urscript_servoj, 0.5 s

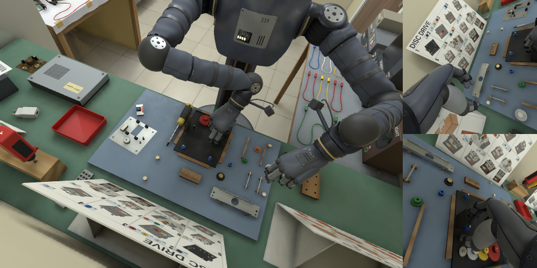R joints 87 8 -108 115 54 -106 138, 425 -9 35, 4 -4 -100, 87 -50 5, 39, tips 15 20 124, 24 74 125, 7 74 125, -10 42 64, -22 40 58. L joints 69 46 -55 97 82 -74 -8, 575 170 165, 0 0 -100, -61 79 0, 35, tips 15 -22 125, 24 -72 126, 7 -72 125, -9 -40 66, -21 -39 60. Torso joints 653. Camera 869 -32 708, -54 -6 -84, -26 96 10
servoj([1.5153, 0.1363, -1.8794, 2.0055, 0.9400, -1.8503, 2.4168]) # right
rq_move(151) # right
set_thumb([0.015, 0.020, 0.124]) # right
set_index([0.024, 0.074, 0.125]) # right
set_middle([0.007, 0.074, 0.125]) # right
set_ring([-0.010, 0.042, 0.064]) # right
set_little([-0.022, 0.040, 0.058]) # right
servoj([1.2052, 0.8024, -0.9678, 1.6893, 1.4351, -1.2852, -0.1392]) # left
rq_move(163) # left
set_thumb([0.015, -0.022, 0.125]) # left
set_index([0.024, -0.072, 0.126]) # left
set_middle([0.007, -0.072, 0.125]) # left
set_ring([-0.009, -0.040, 0.066]) # left
set_little([-0.021, -0.039, 0.060]) # left
set_torso([0.653])

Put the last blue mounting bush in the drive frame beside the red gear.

servoj([1.5841, 0.1328, -1.8471, 2.0227, 1.0305, -1.8696, 2.4362]) # right
set_middle([0.007, 0.073, 0.125]) # right
set_ring([-0.010, 0.041, 0.065]) # right
set_little([-0.021, 0.040, 0.059]) # right
servoj([1.2085, 0.8027, -0.9672, 1.6884, 1.4377, -1.2878, -0.1393]) # left
rq_move(161) # left
set_torso([0.651])
